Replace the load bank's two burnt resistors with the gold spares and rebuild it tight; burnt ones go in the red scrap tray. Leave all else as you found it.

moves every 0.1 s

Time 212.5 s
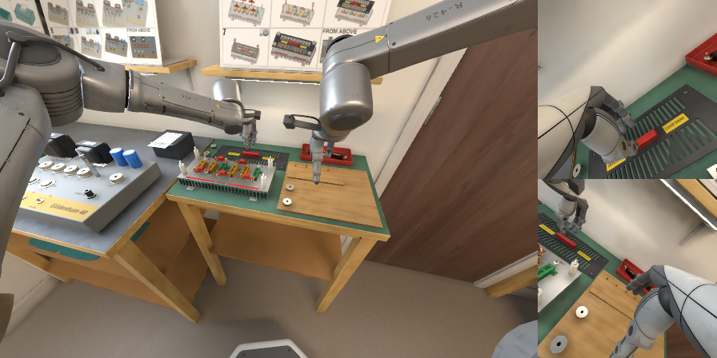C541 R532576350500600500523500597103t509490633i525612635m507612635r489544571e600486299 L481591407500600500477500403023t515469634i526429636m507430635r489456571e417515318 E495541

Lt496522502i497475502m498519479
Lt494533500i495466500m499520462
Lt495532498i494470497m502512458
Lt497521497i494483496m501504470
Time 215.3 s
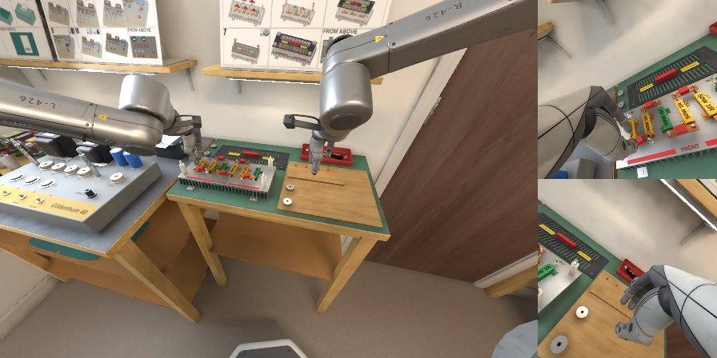C541 R532576350500600500523500597031t515527634i526575635m507575635r489544571e600486299 L444581367500600500503500400005t516466633i517435635m507453579r489456571e378503286 E495541

Lt500494499i501505499m500500498r500500498
Lt500501501i500497501m500500501r500501500
Lm500500501r500500501
Li499494501
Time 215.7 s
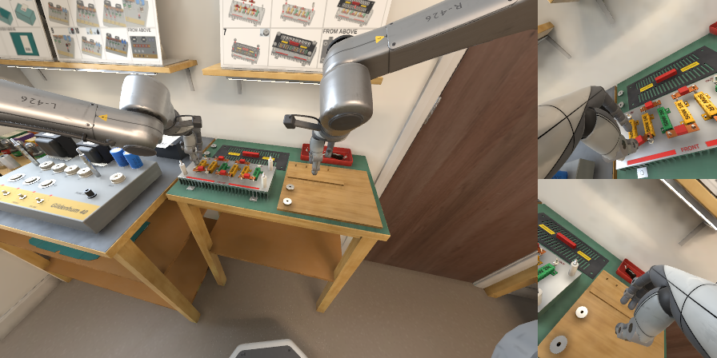C541 R532576350500600500523500597031t515527634i526575635m507575635r489544571e600486299 L444581367500600500503500400005t516465634i517434635m507453580r489457571e378503286 E495541

L500505499500499500500
L500512500
L500516500500499501500
L500516500t500498500
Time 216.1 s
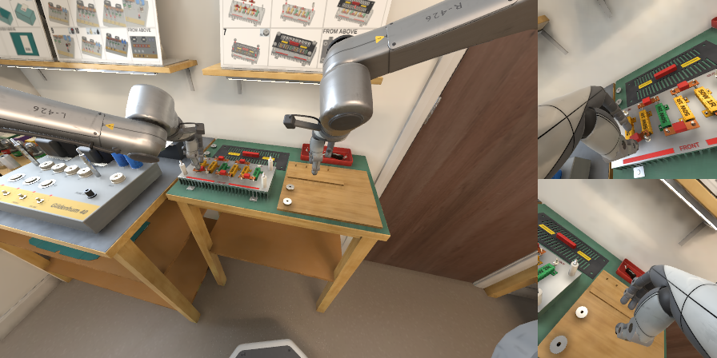C541 R532576350500600500523500597031t515527634i526575635m507575635r489544571e600486299 L444585367500600500504500400008t516467634i517433635m507453580r489456572e378505288 E495541

L500511499t501495500i500503500
L500507498t501494500
L501503499t501495500i500504500
Lt501495500i500504500
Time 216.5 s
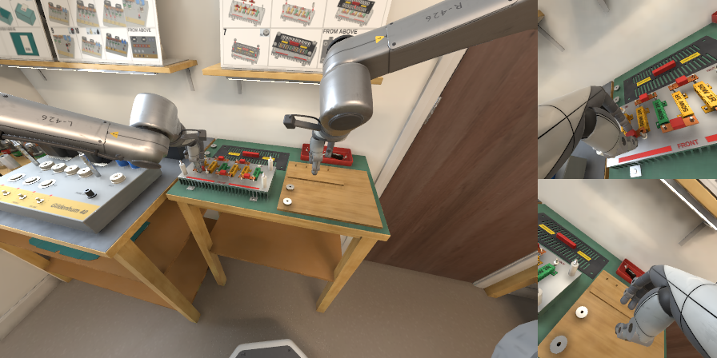C541 R532576350500600500523500597031t515527634i526575635m507575635r489544571e600486299 L444589367499600500504500400001t516462635i517435635m507453580r489456572e378507290 E495541

Lt500498499i500501499
L500499499t501494498i501505498m500500498r500500498
Lt501490496i502509497m500500496r500500497
L500498499t501489496i502510497r500500497
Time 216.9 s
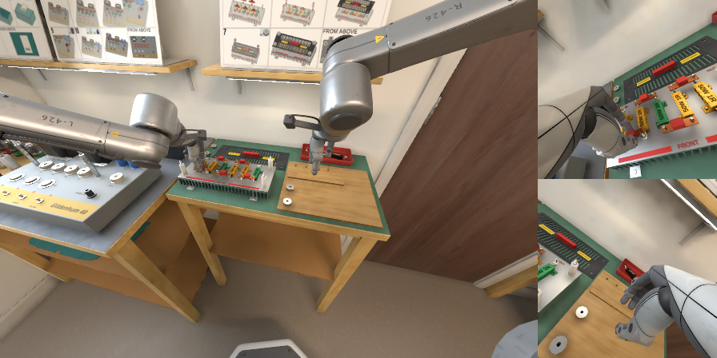C541 R532576350500600500523500597031t515527634i526575635m507575635r489544571e600486299 L444589367499600500504500400000t517460634i518436635m507453577r489456569e378507290 E495541

L500495499t500490497m500500497r500500497e502496500
L500490499t501490497i501510497m500500497r500500497e502493498
L500486499t501490497m500500497r500500497e502493497
L501487498500505500500t501490497m500500497r500500497e498495494
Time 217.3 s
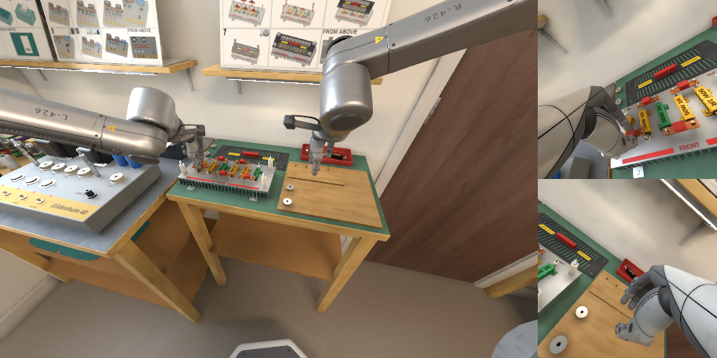C541 R532576350500600500523500597031t515527634i526575635m507575635r489544571e600486299 L444585367500600500503500400000t517460634i517436635m507453574r489456566e379505289 E495541

L501489497500512500500t500490497m500500497r500499497e495497492
L501493497500516500500t501490497m500500497r500499497e493500492
L501497496500516500500t501490497m500500497r500499497e493502493
L501499497500511499500t501490497m500500497r500499498e495502496
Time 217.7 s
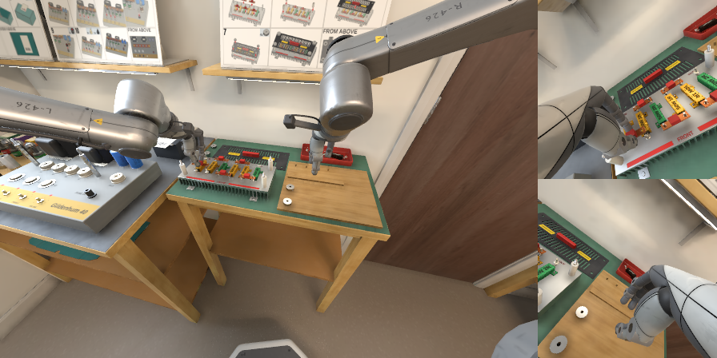C541 R532576350500600500523500597031t515527634i526575635m507575635r489544571e600486299 L445583366499600500482500402000t517460634i517436635m507453570r489455562e376504285 E495541

L501499498501505499500t501490497m500499498r500499498
Lt501490497m500499498r500498499
L500500499500500500500t501490497
Lt501490497
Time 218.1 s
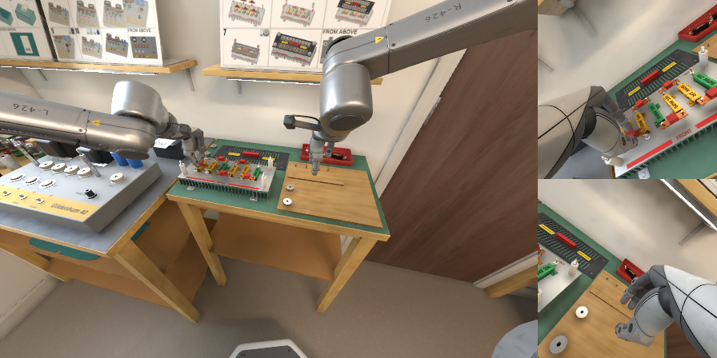C541 R532576350500600500523500597031t515527634i526575635m507575635r489544571e600486299 L445583366500600500480500402000t517460634i517436635m507452568r489453560e375505284 E495541

Lt501490497
Lt501490497
Lt501490497
Lt501490497
L501499498t501490497
Lt501490497
Lt501490497
Lt501490497
Lt501490497
L500500499t501490497
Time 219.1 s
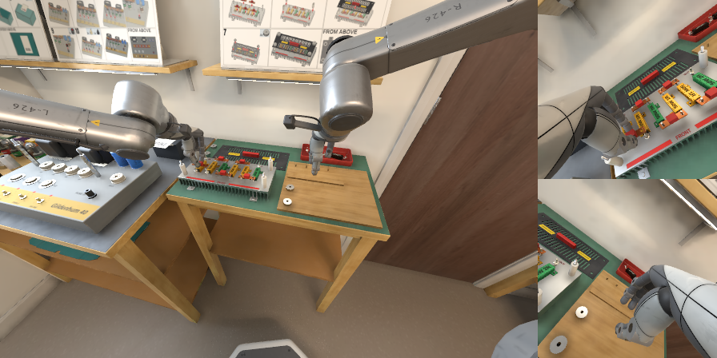C541 R532576350500600500523500597031t515527634i526575635m507575635r489544571e600486299 L445583366500600500480500402000t517460634i517436635m507452568r489453560e375505284 E495541

L499502499t501490497
L498503499500499500500t500490497
L498503499t500490497
L500502498t500490497
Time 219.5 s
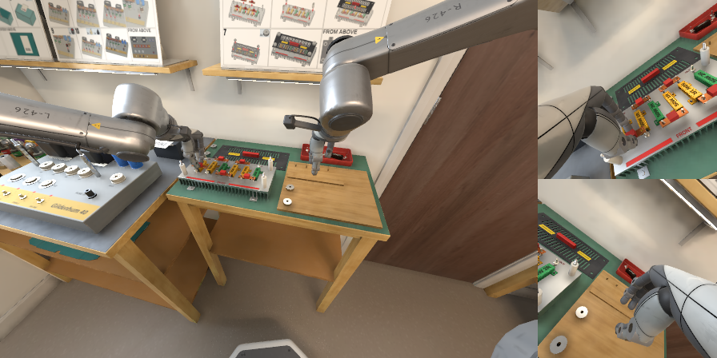C541 R532576350500600500523500597031t515527634i526575635m507575635r489544571e600486299 L444585366500600500481500402000t517460634i517436635m507452568r489453560e375505284 E495541

L501501498t500490497
Lt500490497
Lt500490497
Lt500490497
L500500500t500490497
Lt500490497
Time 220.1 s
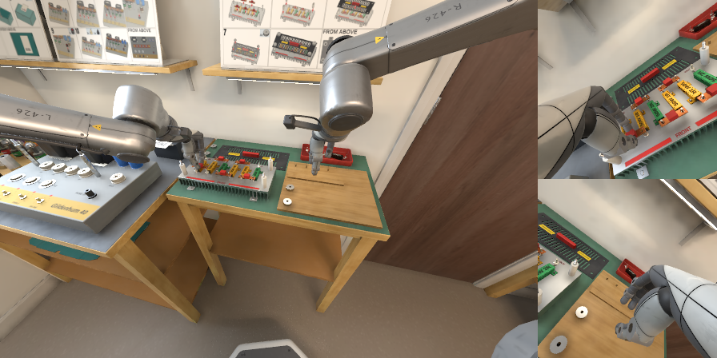C541 R532576350500600500523500597031t515527634i526575635m507575635r489544571e600486299 L444585366500600500481500402000t517460634i517436635m507452568r489453560e375506285 E495541

L500502500t500490497
L500503499t500490497
L500505499t500490497
L500506499t500490497
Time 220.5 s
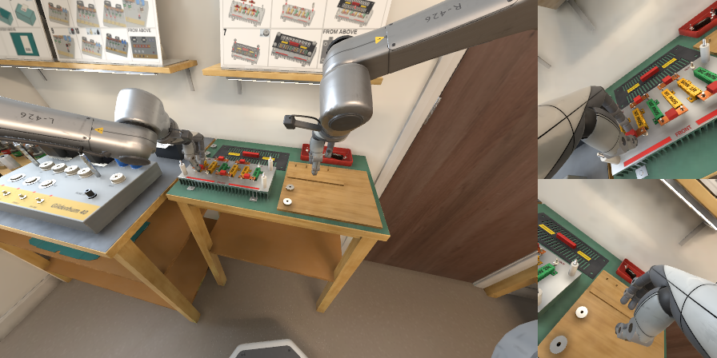C541 R532576350500600500523500597031t515527634i526575635m507575635r489544571e600486299 L444587366500600500481500402000t517460634i517436635m507452568r489453560e375507285 E495541

L500505499t500490497
L500503499t500490497
L501502499t500490497
Lt500490497
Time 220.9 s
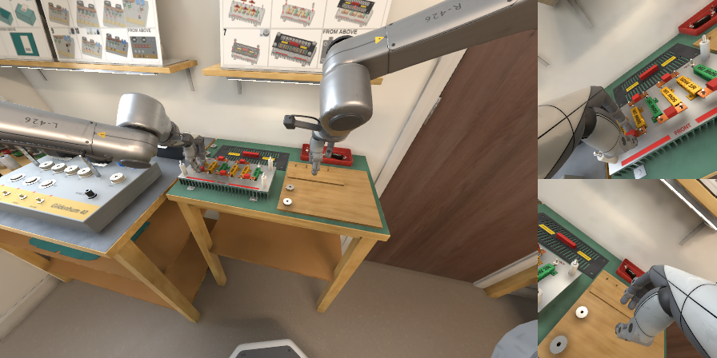C541 R532576350500600500523500597031t515527634i526575635m507575635r489544571e600486299 L444589366500600500481500402000t517460634i517436635m507452568r489453560e374508286 E495541

Lt500490497
Lt500490497
Lt500490497
Lt500494498i501506498
L500500499t500499500i500501500
Lt500501500i500499500
hold
Lt500501500i500499500
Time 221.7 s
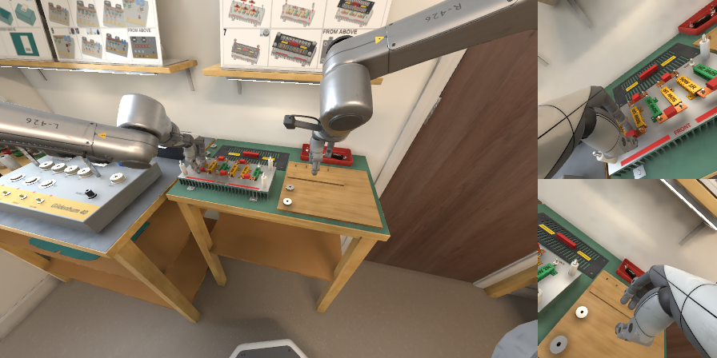C541 R532576350500600500523500597031t515527634i526575635m507575635r489544571e600486299 L444589366500600500481500402002t516462634i517435635m507452568r489453560e374508286 E495541

Li500499500
Lt499504500i499496500
hold
Lt499504500m500501503r500502503
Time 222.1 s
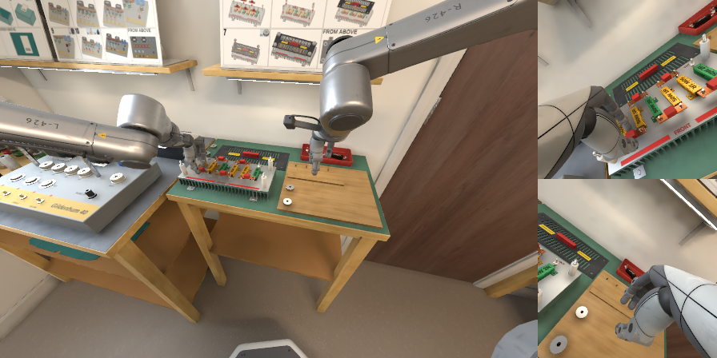C541 R532576350500600500523500597031t515527634i526575635m507575635r489544571e600486299 L444589366500600500481500402007t516465634i517432635m507452568r489453560e374508286 E495541

Li500499500m500501505r500503507
Lm500503506r500503507
L500497499m500500507r500501506
L500494499t500501500r500500504
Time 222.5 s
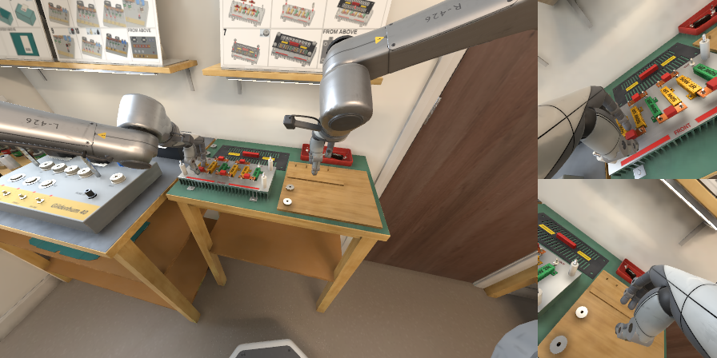C541 R532576350500600500523500597031t515527634i526575635m507575635r489544571e600486299 L444589366500600500481500402009t516467634i517430635m507454574r489456568e374508286 E495541

L500488499m500499504r500500503
L501482499500501500500
L501476499500503500500m499500502e504485493
L501476498500504500500m499500502
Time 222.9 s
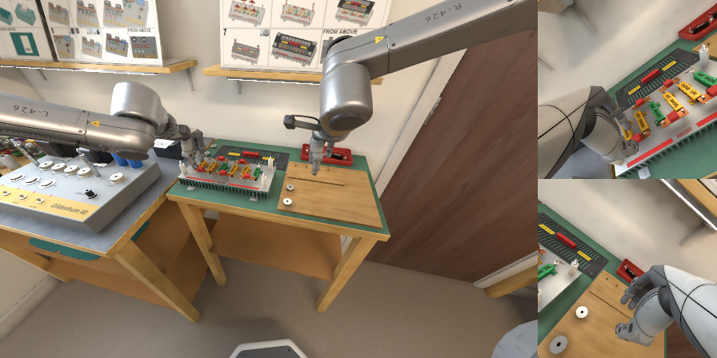C541 R532576350500600500523500597031t515527634i526575635m507575635r489544571e600486299 L444583366500600500479500402010t515468634i517430635m507453578r489456571e375504284 E495541

L501484498
hold
L500500500
hold
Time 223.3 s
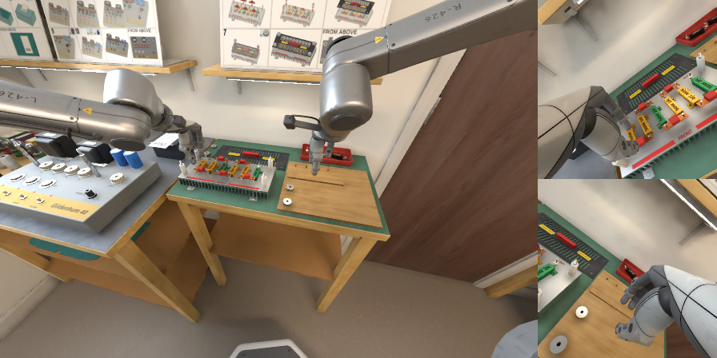C541 R532576350500600500523500597031t515527634i526575635m507575635r489544571e600486299 L444579366500600500477500403010t515468634i517430635m506454580r489456571e375502282 E495541

hold
hold
Lt499503500i500496501m500500503
Lt498514502i500483503m500499517
Lt495528502i502472502m499481541
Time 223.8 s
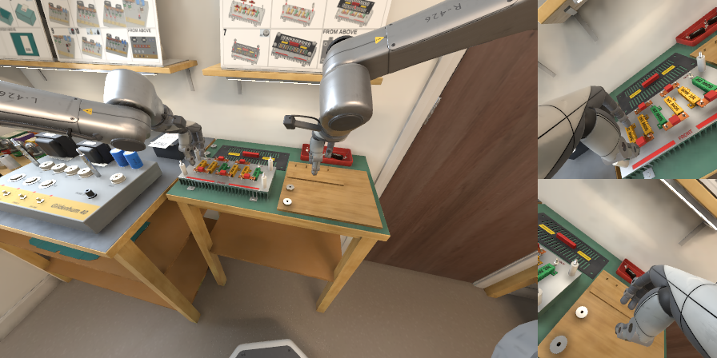C541 R532576350500600500523500597031t515527634i526575635m507575635r489544571e600486299 L444579366500600500477500403018t515473635i517423637m507454586r489456571e375502282 E495541

Lt494535499i506468499m497446549
Lt496527496i506475496m501438533
Li506487497m502460510
Lm502481500
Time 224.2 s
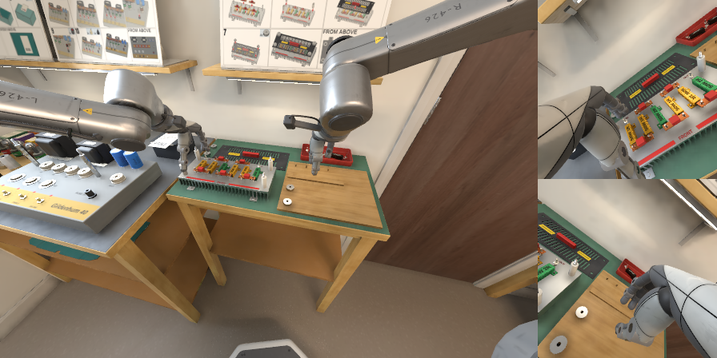C541 R532576350500600500523500597031t515527634i526575635m507575635r489544571e600486299 L444579366500600500477500403099t509508634i523392636m506394635r489456571e375502282 E495541

Lm501493500
L501498499t500497500i501497499m500503500
L507492505t501493501i501501500m500510501
L515486513t501491500i501504499m500512500
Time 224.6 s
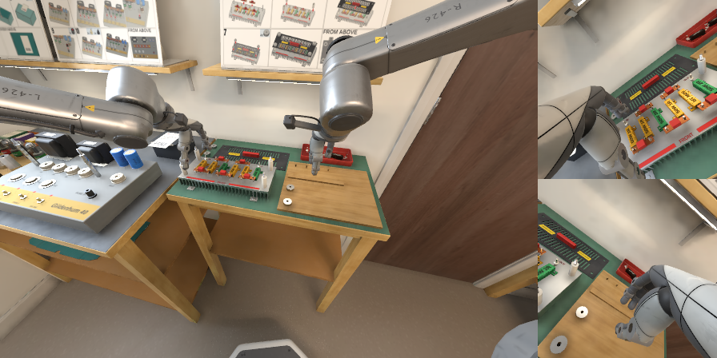C541 R532576350500600500523500597031t515527634i526575635m507575635r489544571e601486299 L445578367500600500477500403097t509506633i525393636m507394635r489456571e376502283 E495541

L529487525t502490500i500506499m500511500
L541492536t502490500i500505499m500511500
L548498542t502490500i500506499m500510500e550498543
L549499544t502490501i500508500m500510500e554501542
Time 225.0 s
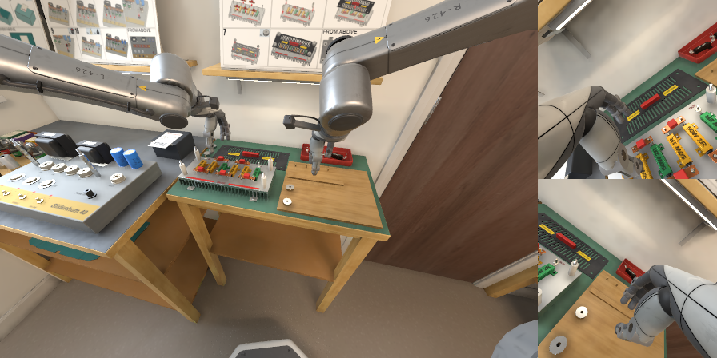C541 R532576350500600500523500597031t515527634i526575635m507575635r489544571e600486299 L462575382500600499477499403070t512492634i525402635m507410635r489456571e391499296 E495541

L549500543t502489501i500510500m500511500
L548502543t502489500i500510500m500511500
L538517540t501491500i500511500m500511500
L524535536t501492500i500511500m500510500e536531531
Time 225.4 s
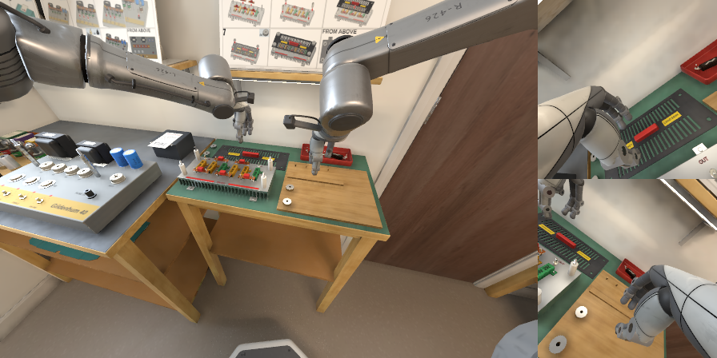C541 R532576350500600500523500597031t515527634i526575635m507575635r489544571e600486299 L478577398500600499477499403046t514480634i525414636m507422635r489456571e411504311 E495541

L511540527t501491500i500511500m500505500
L505533518t502490500i500510500m500505500
L501519508t501496500i500506500
L499507502t501497500i500506500
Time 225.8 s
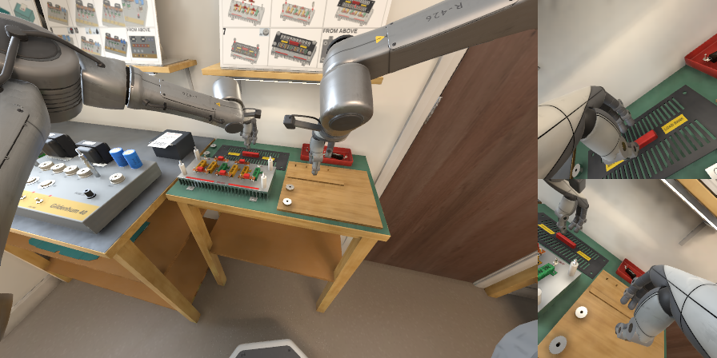C542 R532576350500600500523500597031t515527634i526575635m507575635r489544571e600486299 L482591406500600499477499403026t515470634i525427636m507430635r489456571e418514317 E495541

Lt500498499i500502499m500502499
Lt500501500i500501500m501500500
Lt500499500i500501500m500501500
Lt500495499i500504499m500502499r500500499
Lt500500501i500501500m500499500r500500501
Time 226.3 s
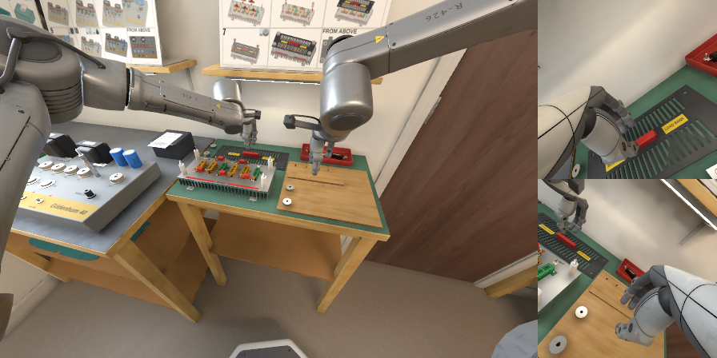C541 R532576350500600500523500597031t515527634i526575635m507575635r489544571e600486299 L482591407500600500477500403023t515469634i525430635m507431635r489456571e418514318 E495541

L499499499t500501500r500500501
hold
hold
hold
L500508499
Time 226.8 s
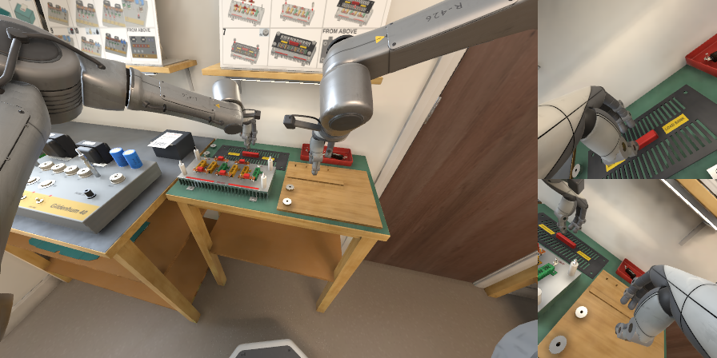C541 R532576350500600500523500597031t515527634i526575635m507575635r489544571e600486299 L481591407500600500477500403023t515469634i525430635m507430635r489456572e418514318 E495541

L501518499500501500500
L500522498
L499519499t500499500i500502500m500501500e503511505
L499513499t501496500i500505500m500505500
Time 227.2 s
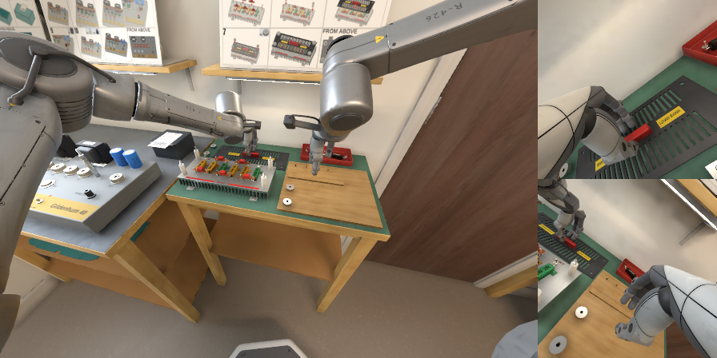C542 R532576350500600500523500597031t515527634i526575635m507575635r489544571e600486299 L482599407500600500476500403022t515469634i525430635m507430635r489456572e418519319 E495541

L500507498i500505500
L500503498t501496500i500505500m500505500
Lt500497500i500505500m500505500
Lt500502500i500505500m500505500
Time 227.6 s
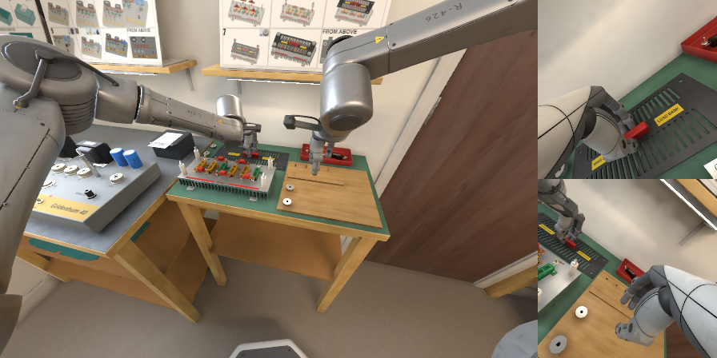C541 R532576350500600500523500597031t515527634i526575635m507575635r489544571e600486299 L482601407500600500476500403012t516465634i526437636m507436635r489456572e418520320 E495541

Li500501500m500502500
Lt501493498i499503498m499502498r500500499
Lt501485496i499506497m499505497r500500497
Lt502481495i498509497m499507497
L499497499t501483495m500507497r500500497
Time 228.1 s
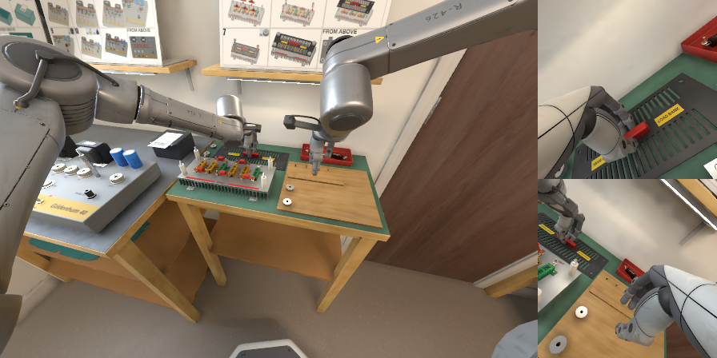C541 R532576350500600500523500597031t515527634i526575635m507575635r489544571e600486299 L482602407500600500476500403009t516464634i525438635m506438635r489456569e418520320 E495541

L499494499t501484495r500500497
L499483499t501484495m500508496r500500497
L499469497t501484495r500500497
L498455490t501484494r500499497
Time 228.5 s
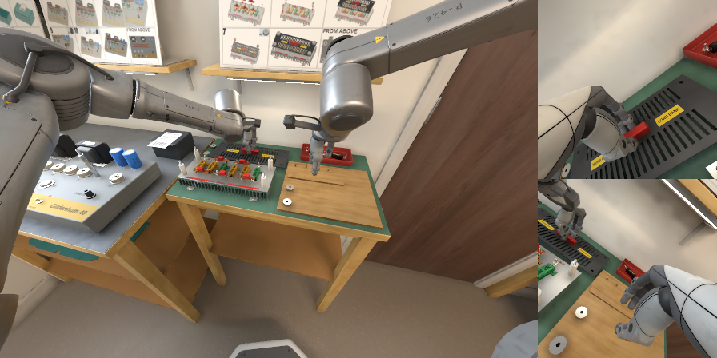C542 R532576350500600500523500597031t515527634i526575635m507575635r489544571e600486299 L482596406500600500476500403009t516464634i525438636m507438635r489456566e417516318 E495541

L496446482t501484495r500499497e493468484
L493445473t500484495r500499497e488464479
L488452465t500484495r500499497e481467475
L481471455t500484495e470475472
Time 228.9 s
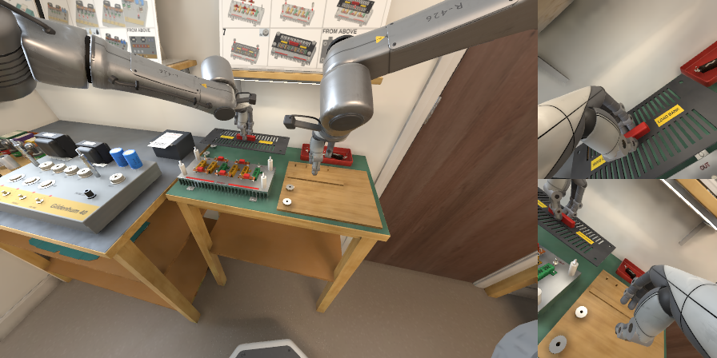C541 R532576350500600500523500597031t515527634i526575635m507575635r489544571e600486299 L479575397500600501476501403009t516464634i525438636m507438635r489455562e411502309 E495541

L474487448t500484495r500499499e463483471
L472498446499499501500t500484495e461489471
L475501449t500484495e465494473
L482506461t500484495e474499481
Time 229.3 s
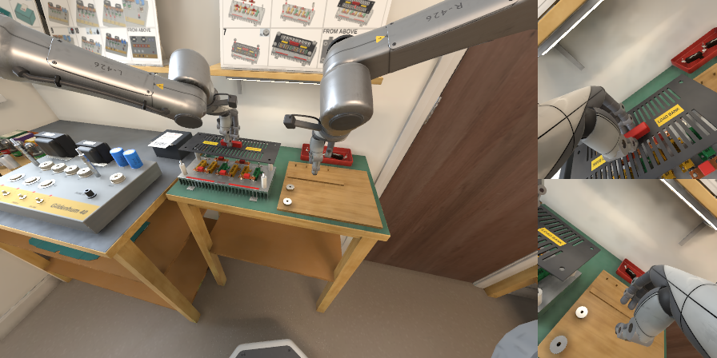C541 R532576350500600500523500597031t515527634i526575635m507575635r489544571e601486299 L469573376500600501477501403009t516464634i525438636m507438635r489454560e396497297 E495541

L488509474499500500500t500484495m499507497e484503490
L494507487t500484495e493503497
Lt500484495e499501500
Lt500484495
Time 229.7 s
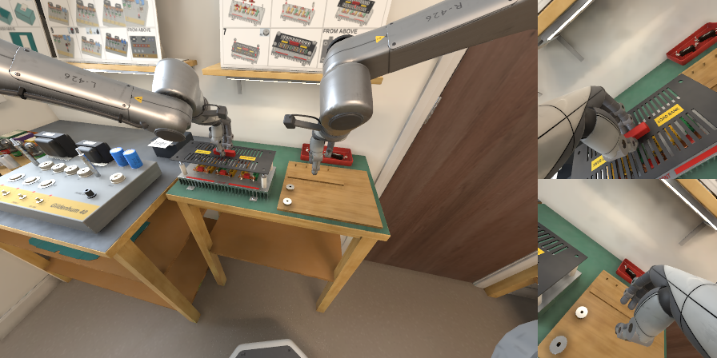C541 R532576350500600500523500597031t515527634i526575635m507575635r489544571e600486299 L466576370500600501477500403009t516464634i525438636m507438635r489454560e391497294 E495541

Lt500484494
Lt499484494
Lt499484495
L500500500t499484495
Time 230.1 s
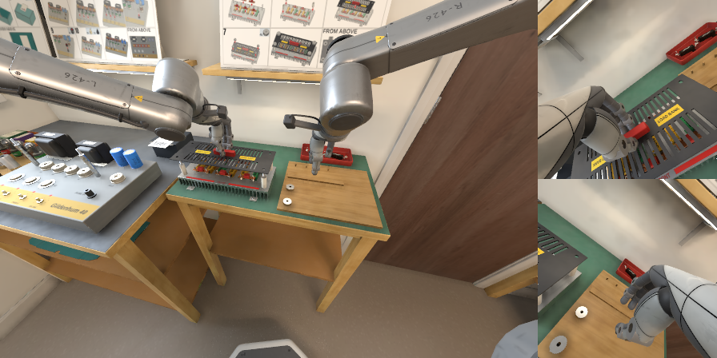C541 R532576350500600500523500597031t515527634i526575635m507575635r489544571e600486299 L466576370500600500477500403009t516464634i525438636m507438635r489454560e391497294 E495541

L500501500501501499500t499484495
L500503500502501498500t499484495
L500504499t499484495
L500505499t499484495
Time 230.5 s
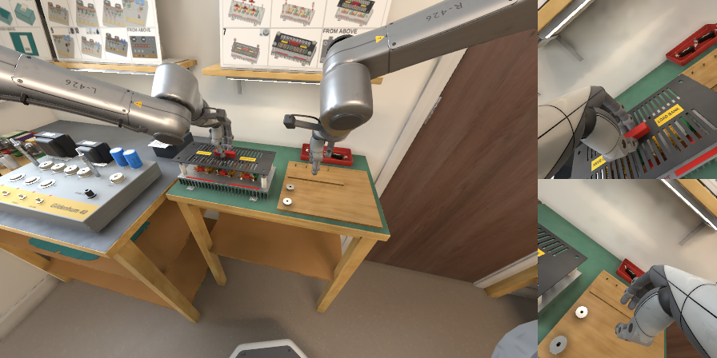C541 R532576350500600500523500597031t515527634i526575635m507575635r489544571e600486299 L466577370501600502476502403009t516464634i525438636m507438635r489454560e389499294 E495541

L500504499t499484495
L500504499t499484495
L500504499t498484495
L500505498t498484495
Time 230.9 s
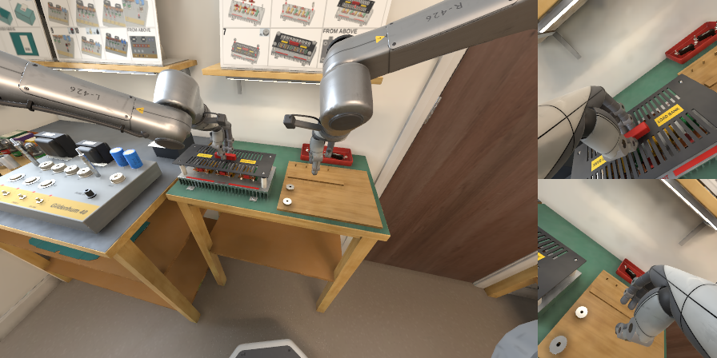C541 R532576350500600500523500597031t515527634i526575635m507575635r489544571e600486299 L466579370502600502476502403009t516464634i525438636m507438635r489454560e389501295 E495541

L500505498t498484495
L500505499t498484495
L500503499t498484495
Lt498484495
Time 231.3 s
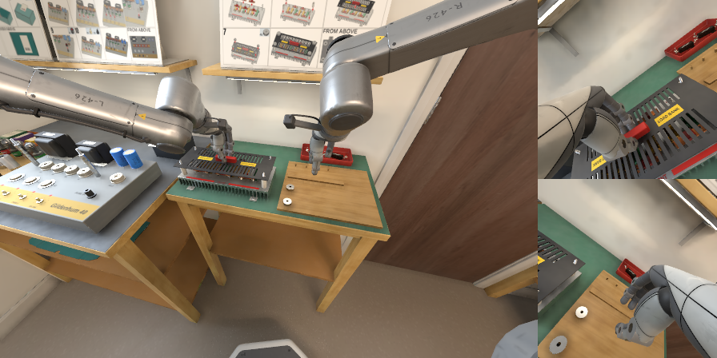C541 R532576350500600500523500597031t515527634i526575635m507575635r489544571e600486299 L466582370502600502476502403009t516464634i525438636m507438635r489454560e389502296 E495541

Lt498484495
Lt498484495
L500499499t498484495
Lt497484495
L500500499t498486495i499508497m500506497
L500499499500501500500t499493498i500504499m500503499
Lt500501500i499500500m499500500
Li500499500m500499500
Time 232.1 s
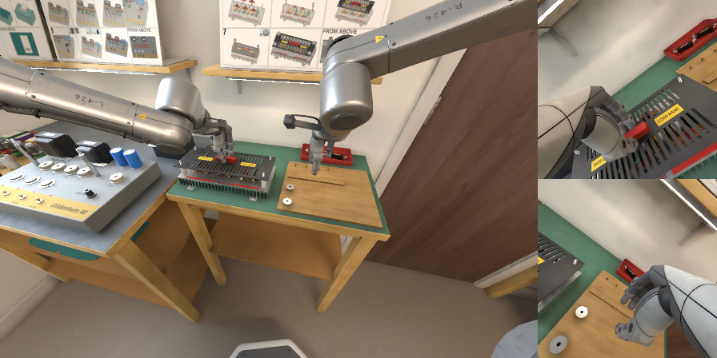C541 R532576350500600500523500597031t515527634i526575635m507575635r489544571e600486299 L466582370502600502475502403012t516465634i525437636m506438635r489454560e389502296 E495541

hold
Lt500501500i500499500m500499500
Li500498500m500498500
Lt499505500i500494500m500493500r500501502
Lt499505500i500493500r500502505
Lt500503500r500502507
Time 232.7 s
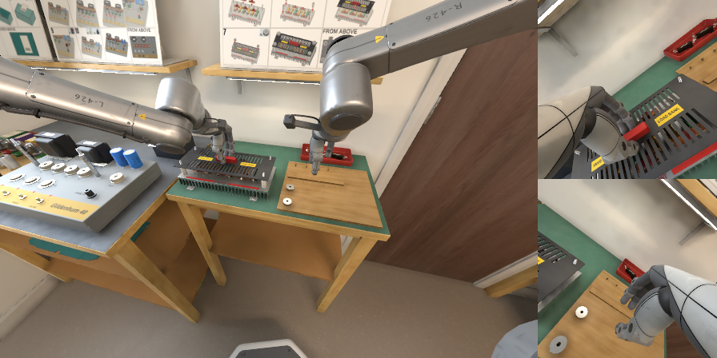C541 R532576350500600500523500597031t515527634i526575635m507575635r489544571e600486299 L466582370502600502476502403022t515470634i525431636m507431635r489455563e389502296 E495541

Lt500499500m500498500r500501506
R496499500500498500500 Lt500499500r500501505
R485498502500490500500 L500497499
R474502504500482500500e491503510 L499493501500499500500t500502500i500498500m500498500r500500502
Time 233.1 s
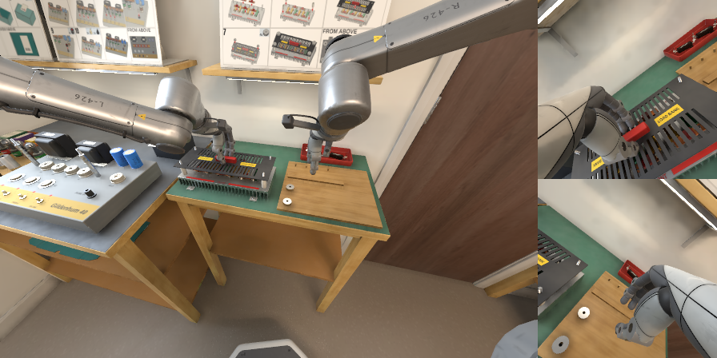C541 R530576351500600500517500598031t515527634i526575635m507575635r489544571e600486300 L466582370502600502476502403024t515470634i525429636m507429635r489457570e389502296 E495541

R466516506500476500500e486509518 L494483506500495500500t499504500i500496500m500496500
R467528506500477500500e483515525 L487477515500489500500
R479535503500485501500e486517524 L476482530500479500500e513491504
R492531500e490514518 L467492542499471501500e519496512
